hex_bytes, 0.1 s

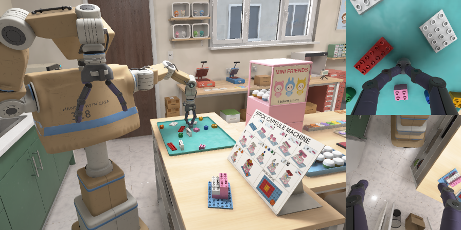R -226 211 661, 0 100 0, 79 0 61, 126, tips 0 -74 146, 0 74 147. L 101 587 1503, 0 100 0, 82 0 57, 6, tips 0 10 146, 0 -12 148. Base. Camera 629, -1 33 94, 100 4 0

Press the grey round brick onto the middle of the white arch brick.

8008008008008008000008008008008008008007CA7E878A800800800FFF800800800800800800800800800
